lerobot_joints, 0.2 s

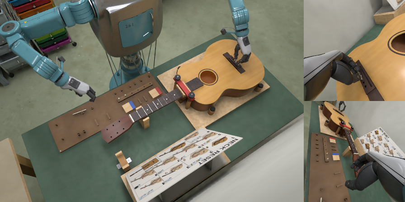R joints 118 104 -105 122 103 -63 -24, 365 -401 204, 0 0 -100, 77 64 0, 41, tips 15 19 125, 24 74 126, 6 74 125. L joints 70 69 -65 101 61 -60 35, 543 384 146, 0 -1 -100, -100 0 0, 10, tips 14 -35 125, 24 -59 125, 7 -59 126. Torso joints 317. Base. Camera 919 -389 1089, -38 24 -89, 52 85 0
{"right_j1.pos": 117.6, "right_j2.pos": 103.5, "right_j3.pos": -104.8, "right_j4.pos": 121.7, "right_j5.pos": 102.8, "right_j6.pos": -62.7, "right_j7.pos": -24.0, "right_grip.pos": 42, "right_thumb_x.pos": 14.9, "right_thumb_y.pos": 18.9, "right_thumb_z.pos": 124.6, "right_index_x.pos": 24.3, "right_index_y.pos": 74.4, "right_index_z.pos": 125.7, "right_middle_x.pos": 6.3, "right_middle_y.pos": 74.3, "right_middle_z.pos": 125.5, "left_j1.pos": 69.7, "left_j2.pos": 69.4, "left_j3.pos": -64.7, "left_j4.pos": 101.2, "left_j5.pos": 61.2, "left_j6.pos": -59.7, "left_j7.pos": 34.9, "left_grip.pos": 10, "left_thumb_x.pos": 14.3, "left_thumb_y.pos": -34.5, "left_thumb_z.pos": 124.5, "left_index_x.pos": 23.7, "left_index_y.pos": -59.2, "left_index_z.pos": 125.3, "left_middle_x.pos": 6.7, "left_middle_y.pos": -59.3, "left_middle_z.pos": 125.8, "t1.pos": 317.1, "forward.pos": 0.0, "left.pos": 0.0, "turn_left.pos": 0.0}

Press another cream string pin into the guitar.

{"right_j1.pos": 117.6, "right_j2.pos": 103.3, "right_j3.pos": -104.8, "right_j4.pos": 121.6, "right_j5.pos": 102.8, "right_j6.pos": -62.7, "right_j7.pos": -23.8, "right_grip.pos": 42, "right_thumb_x.pos": 14.7, "right_thumb_y.pos": 18.9, "right_thumb_z.pos": 124.6, "right_index_x.pos": 24.2, "right_index_y.pos": 74.4, "right_index_z.pos": 125.7, "right_middle_x.pos": 6.3, "right_middle_y.pos": 74.4, "right_middle_z.pos": 125.0, "left_j1.pos": 68.6, "left_j2.pos": 69.2, "left_j3.pos": -65.2, "left_j4.pos": 100.7, "left_j5.pos": 60.5, "left_j6.pos": -58.4, "left_j7.pos": 35.2, "left_grip.pos": 11, "left_thumb_x.pos": 14.7, "left_thumb_y.pos": -34.4, "left_thumb_z.pos": 124.6, "left_index_x.pos": 23.7, "left_index_y.pos": -58.8, "left_index_z.pos": 125.6, "left_middle_x.pos": 6.8, "left_middle_y.pos": -59.7, "left_middle_z.pos": 125.8, "t1.pos": 316.8, "forward.pos": 0.0, "left.pos": -0.1, "turn_left.pos": 0.0}
